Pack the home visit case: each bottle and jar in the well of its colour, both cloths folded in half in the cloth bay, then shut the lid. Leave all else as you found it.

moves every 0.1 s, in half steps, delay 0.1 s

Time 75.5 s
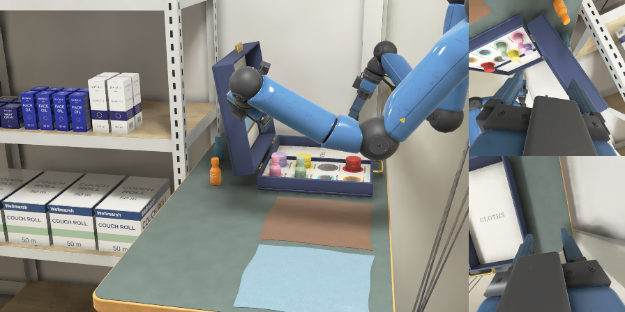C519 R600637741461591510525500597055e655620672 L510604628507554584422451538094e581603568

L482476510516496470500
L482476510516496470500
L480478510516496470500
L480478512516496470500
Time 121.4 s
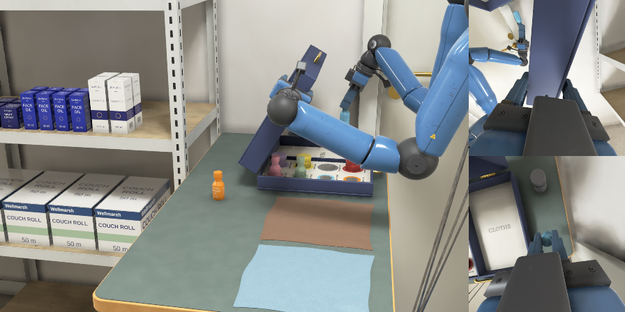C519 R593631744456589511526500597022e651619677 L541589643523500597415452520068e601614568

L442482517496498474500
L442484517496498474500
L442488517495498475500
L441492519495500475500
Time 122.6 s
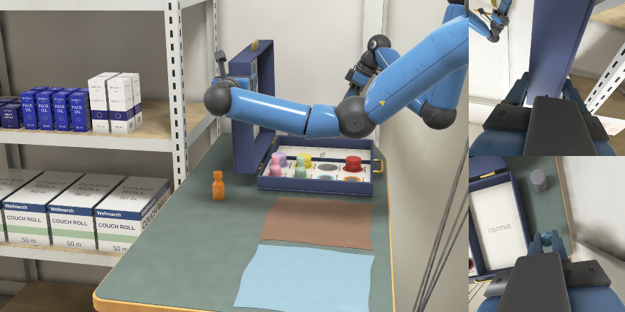C519 R593631744456589511526500597022e651619677 L504585651523499597403505523068e568591576

L472508512497498486500
L478506511498498490500
L486504509497498495500
L491504508497498497500
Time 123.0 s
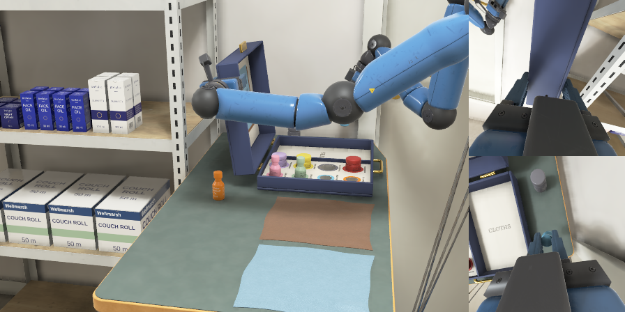C519 R593631744456589511526500597022e651619677 L498586653523499597404515523068e562583577

hold
hold
hold
L501500506500498500514
hold
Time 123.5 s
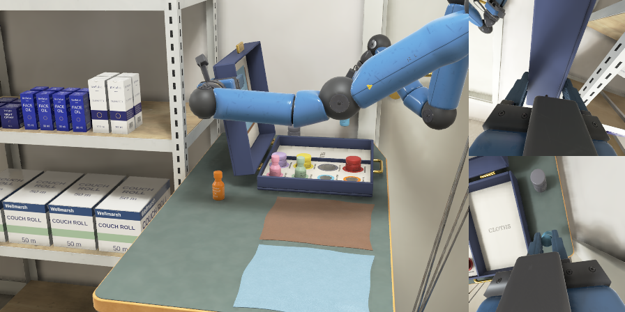C519 R593631744456589511526500597022e651619677 L496587653523500597404517523068e561581578

hold
hold
hold
hold
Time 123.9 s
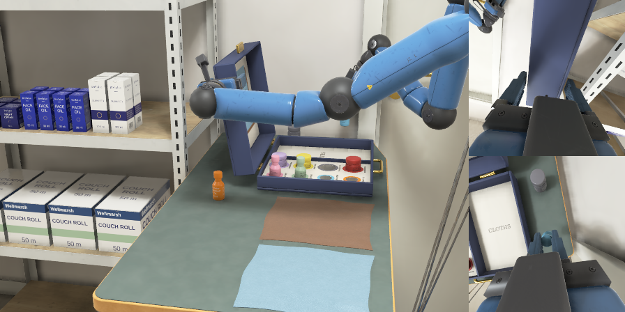C519 R593631744456589511526500597022e651619677 L497587654522500597404517522082e561582578

hold
hold
hold
hold
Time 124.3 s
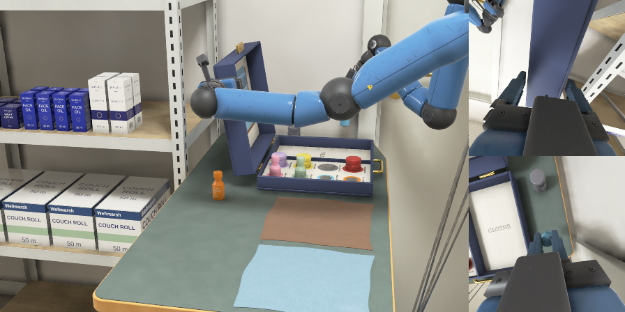C519 R593631744456589511526500597022e651619677 L497587654522500598404517522082e561582578

L500500498
hold
hold
hold
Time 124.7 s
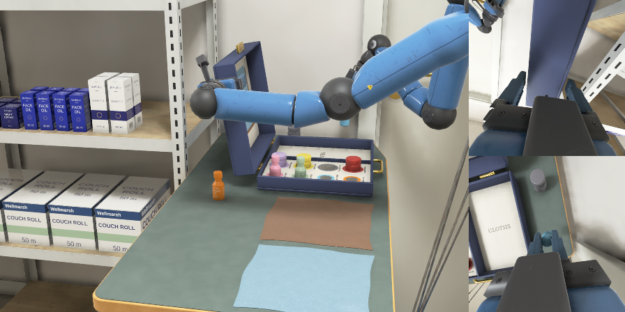C519 R593631744456589511526500597022e651619677 L496587653522500598404517522082e561582578

R500500498 L501500496
R499500496 L500500490
R498498492 L498500482
R497498486500498500500 L496498474
R496500482 L495498466
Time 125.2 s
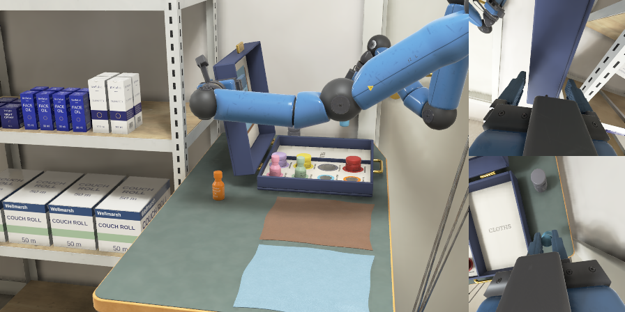C519 R592631743456589511526500597022e652619676 L496587651522500598404517522082e561582577

R493498479 L493500459
R491498477500498500500 L491500451
R490498473 L491500449
R492498471500496500500 L494504454497502505500
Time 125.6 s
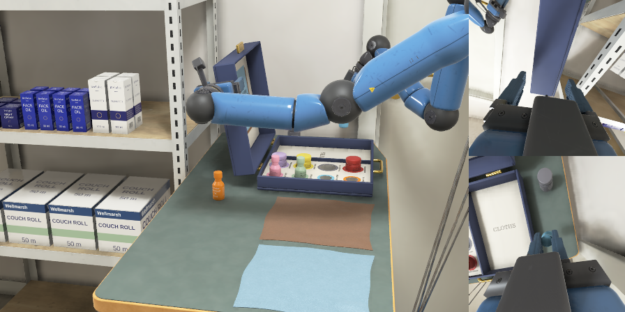C519 R591631739456589511524500597022e652620674 L494587642522500598404517522082e560582572

R491498467 L498508464495504513500
R489498466500496500500 L503514477492506520500
R488500464 L506520489489506525500
R488500462500496500500 L507522492488506529500
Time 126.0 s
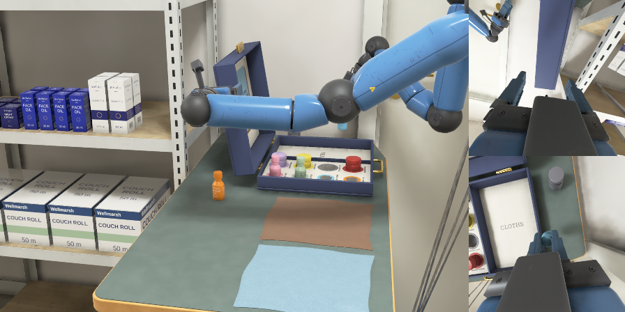C519 R588631732456589510522500598022e654620671 L494589634524505597403509524082e559581569

R485498460 L509524492486508530500
R485498458500496502500 L509526492486508530500
R487498458 L506524490486508532500
R487498458498496500500 L506524490486508532500
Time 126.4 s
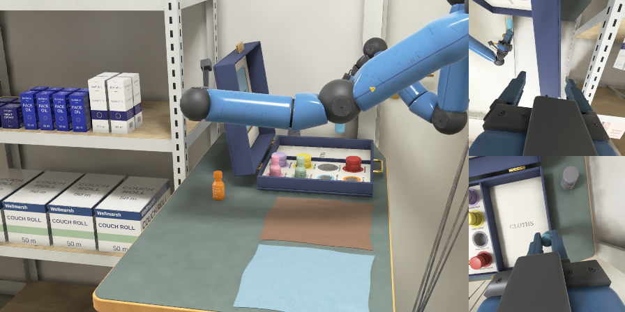C519 R585631723456589509519500598022e656620667 L495595632527520594405489529082e559581568

R487498458498494500500 L506526490486508532500
R487498458500496500500 L506526490486508532500
R485498458500496500500 L506524490486508532500
R484498456500496500500 L506524490486508532500
